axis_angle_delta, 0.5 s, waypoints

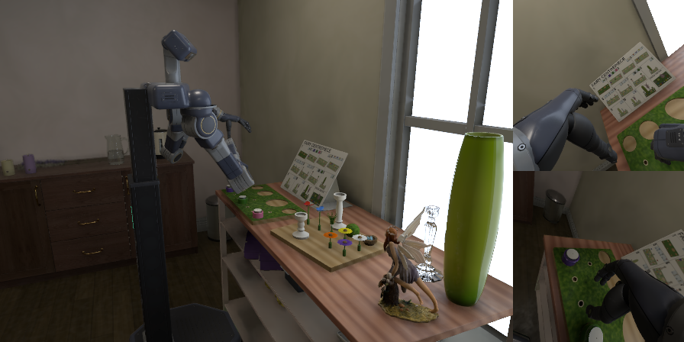R 357 219 104, 0 0 -100, 71 70 0, 49, tips 15 15 125, 24 78 125, 6 79 125, -10 40 66, -22 39 60. L 400 296 335, 34 -4 -94, -93 11 -34, 96, tips 15 12 123, 21 -106 124, 4 -106 125, -13 -107 122, -28 -104 102. Base. Camera -207 -1532 638, 35 90 -25, 93 -36 -2

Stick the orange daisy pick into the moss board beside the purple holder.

right position: 0.0 0.3 0.0; rotation: -0.98 -0.04 0.20 0.2; gripper: 4.9; thumb: 0.0 0.0 0.0; index: 0.0 0.0 0.0; middle: 0.0 0.0 0.0; ring: 0.0 0.0 0.0; little: 0.0 0.0 0.0
left position: 0.0 0.3 -0.1; rotation: -0.88 0.44 0.19 0.6
base: 0.0 -6.1 0.0
